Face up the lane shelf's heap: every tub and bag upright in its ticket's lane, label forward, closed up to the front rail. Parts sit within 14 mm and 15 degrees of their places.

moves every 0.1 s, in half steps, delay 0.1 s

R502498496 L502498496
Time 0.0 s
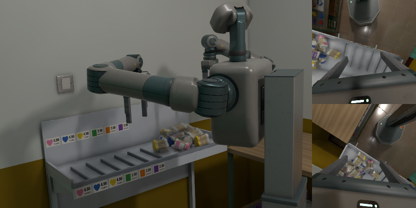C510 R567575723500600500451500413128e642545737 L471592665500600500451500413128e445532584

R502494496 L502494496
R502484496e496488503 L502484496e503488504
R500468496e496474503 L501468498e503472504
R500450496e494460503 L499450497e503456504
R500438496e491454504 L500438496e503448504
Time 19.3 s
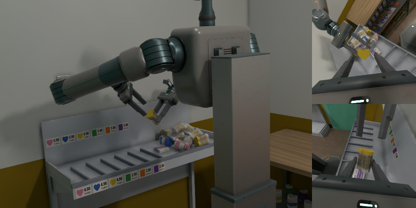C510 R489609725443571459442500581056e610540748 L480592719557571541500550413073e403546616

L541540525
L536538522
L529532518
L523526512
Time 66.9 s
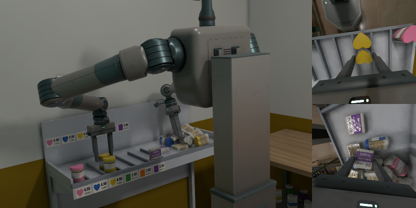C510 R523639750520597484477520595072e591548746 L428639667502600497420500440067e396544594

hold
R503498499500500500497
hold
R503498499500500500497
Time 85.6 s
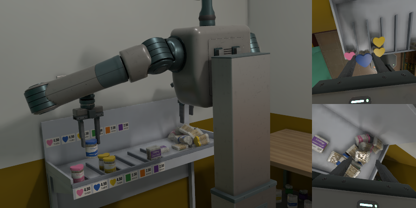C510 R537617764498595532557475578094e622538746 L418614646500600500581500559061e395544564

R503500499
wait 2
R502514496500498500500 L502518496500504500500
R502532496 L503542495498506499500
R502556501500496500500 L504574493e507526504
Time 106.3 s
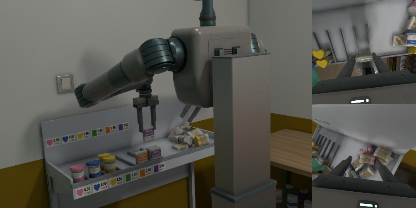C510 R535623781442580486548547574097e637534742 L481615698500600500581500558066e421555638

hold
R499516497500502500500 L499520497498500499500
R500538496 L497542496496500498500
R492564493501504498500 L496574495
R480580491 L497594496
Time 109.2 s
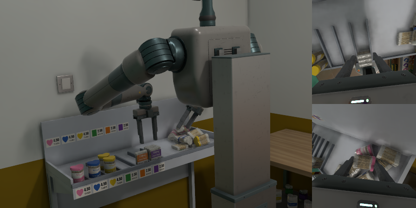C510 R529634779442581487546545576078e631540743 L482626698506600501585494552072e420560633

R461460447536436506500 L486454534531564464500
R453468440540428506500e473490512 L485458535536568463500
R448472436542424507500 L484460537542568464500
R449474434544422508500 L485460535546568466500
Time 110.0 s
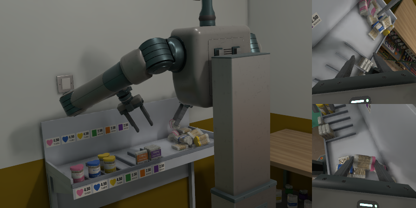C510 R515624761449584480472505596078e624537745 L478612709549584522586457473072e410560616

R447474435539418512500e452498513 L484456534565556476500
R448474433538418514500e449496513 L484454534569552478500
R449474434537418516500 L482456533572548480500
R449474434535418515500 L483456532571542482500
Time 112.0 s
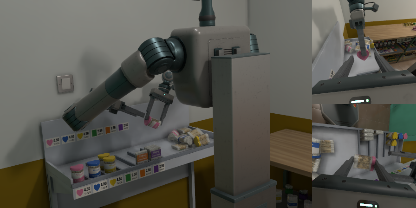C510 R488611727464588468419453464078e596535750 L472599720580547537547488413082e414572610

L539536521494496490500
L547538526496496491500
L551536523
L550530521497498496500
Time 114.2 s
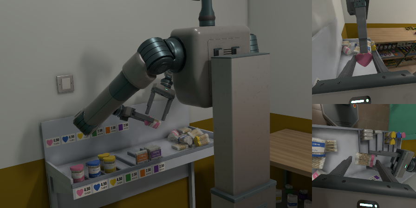C510 R493602732462588470417453469094e604529751 L485608727582544537548482414061e423579617

R544512562484572484500e543490496 L440504442467482510500
R540532565480582482500 L413508421457476513500
R539540567479586484500 L394508406447470514500
R539544567478588486500 L387508398443468517500
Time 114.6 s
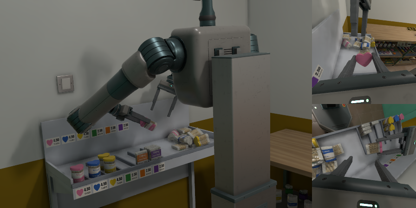C510 R499604742459588477409460507090e612528750 L475609719576554536557470423061e413572608

R541544568479590489500 L386508395442464519500
R541544568478590490500 L386508395446462521500
R541542568479590493500 L385508394447460521500
R541542568478590495500e527512492 L385506394450458521500
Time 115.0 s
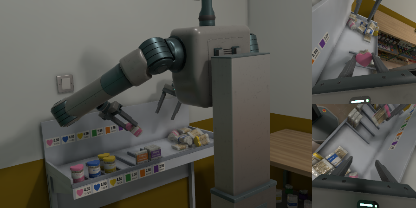C510 R505611753456589487422469554090e618531748 L457611702563572530574457448061e403561595

R540542569476590498500e527512492 L383506393452456522500
R540542569475590500500 L383506393454454523500
R541544568476590503500 L385506394455450524500
R541542568475588505500 L385504394459450525500
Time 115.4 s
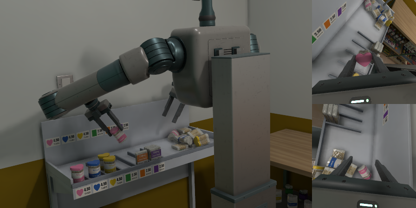C510 R512618765454589498458480589090e623533747 L438613685547585523588457481061e397551583

R541542568475588509500 L385504394461448526500
R542540566475584509500 L383504393464448528500
R536534556479574509500 L383502393466446529500
R526526544485558508500 L383502393469444531500
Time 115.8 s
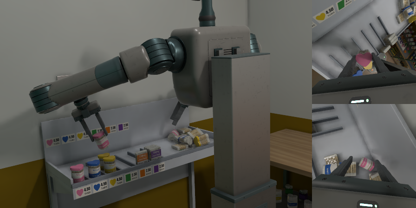C510 R518625776452587508505494600090e627537744 L419614669528595514594470515061e394544572

R517516527491536504500 L385502394474444531500
L389502399476446532500
R504500502499506502500 L405500412480454528500
L424498431483464523500
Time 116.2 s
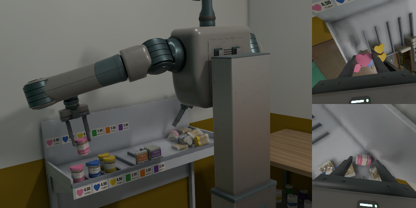C510 R520628781452587513525500597090e628538744 L401614652509599505588490547061e394539562

L453498456490478515500
hold
L493498492
hold
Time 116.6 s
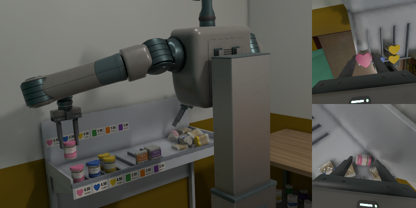C510 R520628780451586513525500597090e628539744 L393614645500600500581500558061e394538560

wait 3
R503498499 L503498499
hold
R502498501
hold
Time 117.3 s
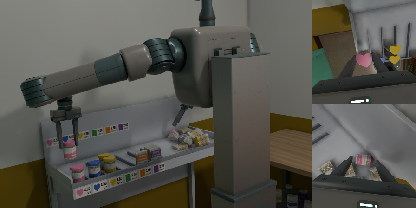C510 R521628781451586513525500597090e628539744 L393614645500600500581500558061e394538560

hold
hold
R502514496500500500506 L505518496503500499500e501502503
R500534496 L507540492
R490558497500498500500 L506572489504498500500
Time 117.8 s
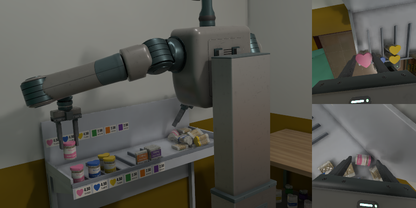C510 R521630781451586513525500597096e628539744 L393617645500600500581500558061e394538560

R479572500e455538503 L505592491
R470574504e445538504 L504598493
R469568506500500500500 L503588495
R474550506 L506568494
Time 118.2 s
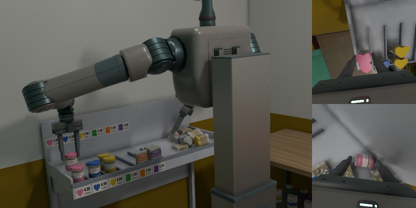C510 R517642781451586512524500597096e621545744 L394632644500600502581499559061e395543560

R482536504500500500497 L507548490
R493518501 L510530490
R498506499500500500497 L508516489
hold
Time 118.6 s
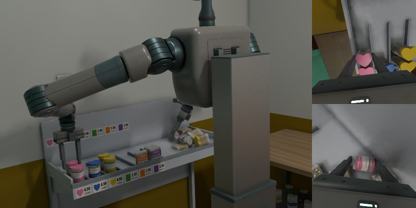C510 R514646782451587512524500597090e617548744 L395638643500600502581499559061e396546559

R501498498500500500497 L503500495500500500506
hold
R501498498500500500497
R501498498
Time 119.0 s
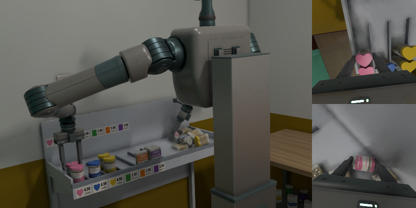C510 R514646782451587512524500597084e617548744 L395639642500600502581499559067e396546559

R501498498500500500497
hold
R501498498502500501497
hold
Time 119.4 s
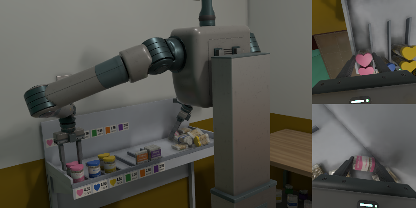C510 R514646782451587512524500597078e617548744 L395639642500600502581499559067e396546559

R501498498500500500497
hold
R501498498500500500500
R503494499 L503488499
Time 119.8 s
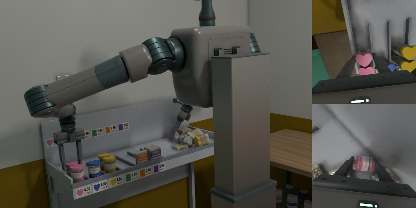C510 R514646782451587512524500597078e617548744 L395639642500600502581499559067e396546559

R504488497 L503474499
R506474497 L504450500
R509458496 L509430505501498498500
R508438489503494499500 L524418522503492490500
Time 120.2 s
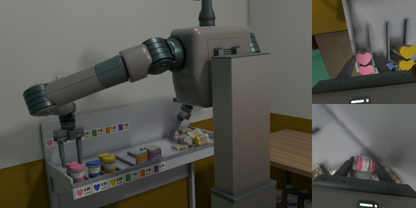C510 R514644782451586512524500597078e618547744 L395633642500600502581499559067e396544558

R506424481505484498500 L547420544505484482500
R492422459511464497500 L575434572509474471500
R481426447517444493500 L598450596509466462500e497516564
R470436429521428491500 L613462611510460456500e500526575
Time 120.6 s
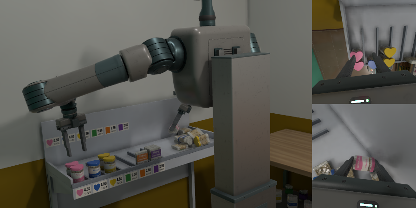C510 R514632777451587509509494599078e622541745 L405622652513599507572486568067e395543563

R462442423525418491500 L618466619508458452500e504532580
R461448417524414493500 L621466620507458449500e509538580
R460454415525412495500 L622466619505460448500
R460458415524410497500e458478514 L622466619503460449500
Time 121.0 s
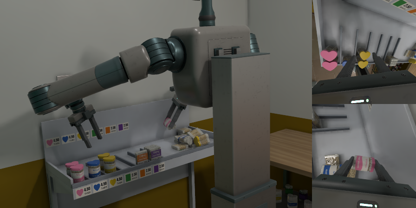C510 R508624765453588499464481591078e619536747 L423617671536592516548467581067e396548575

R460462415525410500500e457480513 L620464618501462448500
R459464416524410502500 L619464620499464447500
R459468416525410504500 L618462619496466445515
R461470417524410506500 L619462617494466444500
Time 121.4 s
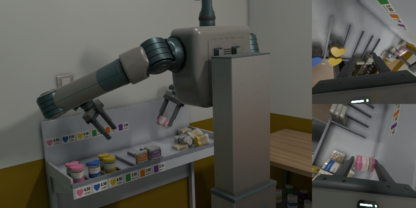C510 R501618752456589489425470560078e613533749 L442611691557578525520458588075e399556588

R460472415522410510500 L618460619492468443500
R461474417521410511500 L617460616490470442500
R460478415522410514500 L611460610489474444500
R461482417521412516500e445504504 L594466594492478452500
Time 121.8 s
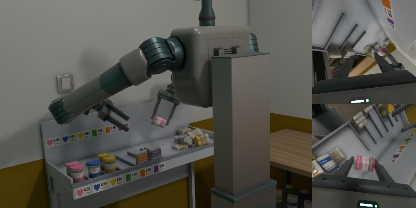C510 R495614739459589478409461513078e605533750 L461605710574559532491461592082e407564603

R462486420520416518500e444506503 L574474574493482462500
R468490433515428515500 L546482545496488477500
R473492444511442513500 L525490521
R485494465507464508500 L509494505500498496500
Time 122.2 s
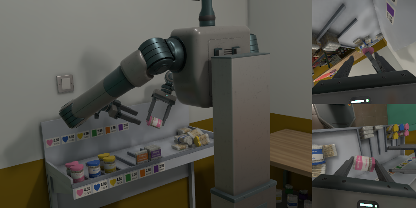C510 R489613728463588470416454471078e598534750 L470602720580547536478467592082e412569610

hold
hold
hold
hold
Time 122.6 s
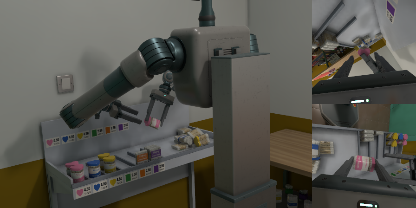C510 R488612725463588468420453464078e596534750 L470602720581547537478467592082e412569610

L515508506498498499500
L527520513495498497492
L544530519493496496500
L552532521
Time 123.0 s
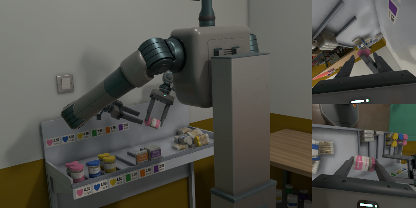C510 R488612725463587468419453464078e596534750 L474604722581546536476469592074e414571612

L552530521496498500500
L549526520
L540522515
L533518511
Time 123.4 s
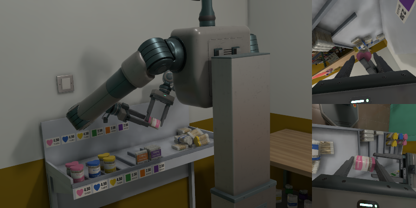C510 R488613725463587468419453464078e596534750 L481609725581547536476471593074e418573616

L522510505
L512504502500498500485
hold
hold
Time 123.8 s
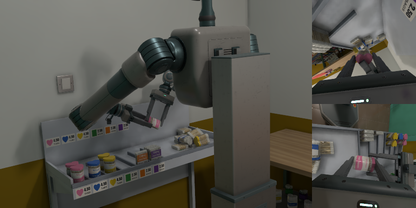C510 R488613725463587468419453464078e596534750 L484611727580547536475471592060e419574617

hold
R499498497500500500516
hold
hold
hold
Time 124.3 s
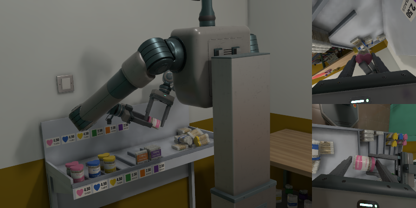C510 R488612725464587468420453464094e596534750 L484611727580547537475471592060e419574617

R502494496
R508480502
R517460511
R531438522501504498500
R544428528498512495500 L498498495500502500500
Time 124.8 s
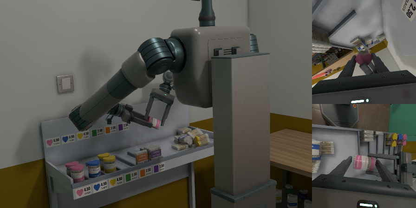C510 R489609726463587468419453464094e599532751 L484611727580547537475471592060e419574617

R553444529494526485500 L482500483503504506500
R558474527490542476504 L460500469505508516500
R562506524489556469500e522474501 L425502446507514529500
R564524521488566464500e521480500 L396504423510518540500
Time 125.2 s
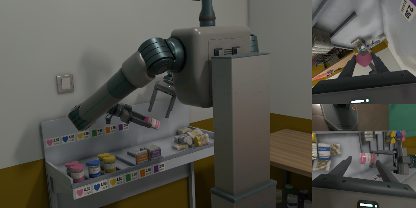C510 R498602731466589471411459478098e606526751 L481611724579550535479468592060e416572615

R563532518489572462500e516484500 L376506410511522547500
R564536516489574462500e512490500 L367506401511526551500
R566540517492576464500e512492500 L363504400511528551500
R566540517493576467500 L361504400508532552500
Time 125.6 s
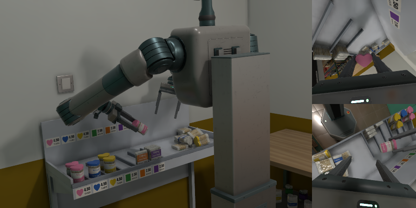C510 R508607735474594477404478517098e609524751 L461612710568567530499460592060e406562604

R566538520495578468500 L361504400506532551500
R566538520497578469500 L361504400505534550500
R566536520498580470500 L361504400503536549500
R565538519500580470500 L362504398501538548500
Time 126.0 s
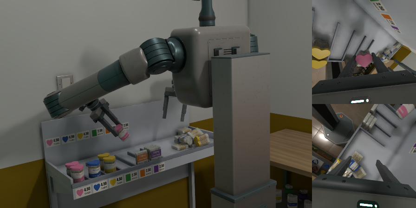C510 R518613739483597483418495557098e612524750 L439614695551583522527460588060e399552593

R565536519504578472500 L361502400498538546500
R563536518505576473500 L361500400496538545500
R555530516505566478500e503502499 L361500400494538545500
R543524512504552484500 L361498400491540545500
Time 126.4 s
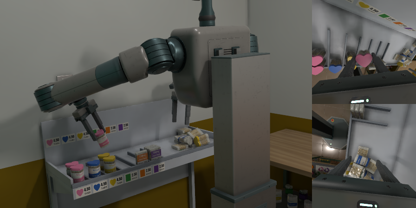C510 R528619742493599490449505586098e614525750 L417614679531594513554471579060e395544583

R527514508503532490500 L361498400490540544500
R515506501501516494500 L366498402489540542500
L384496416490534535500
L409496432492528527500
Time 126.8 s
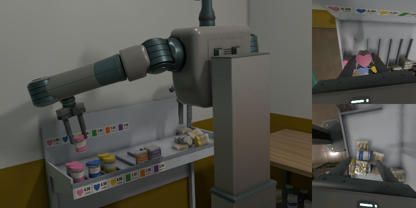C510 R533622743497600493467506594098e615525750 L395614663510599504575490566060e393539574

L445496459495516518500
L475496479497508510500
hold
L501498498
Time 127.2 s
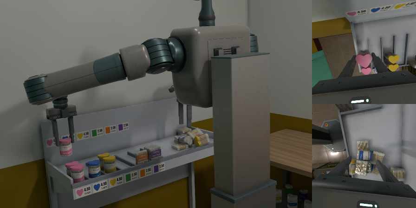C510 R533622743497600493467506594098e615524750 L385614656500600500581500559060e393537571

hold
hold
R501514498 L502518496500496500500
R503534499 L504542493500492500500
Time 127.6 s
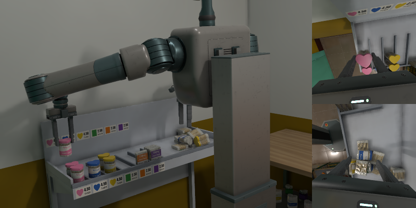C510 R533622743497600493467506594098e614525750 L385614656500600500581500559060e393537571

R502560496 L504574493500492500500
R502574496 L506594494500494500500
R500576496 L506596494e509536512
R500570496 L506588494
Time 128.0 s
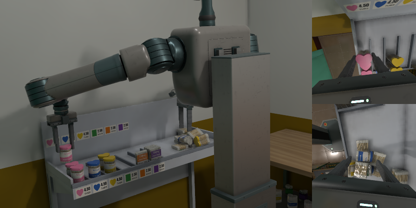C510 R533631743498600492467506594098e612530749 L385626655500600500579500562060e394543572

R501554494 L507568492
R501538494502500501497 L509548491
L507528490
R501508498500500500497 L507516490
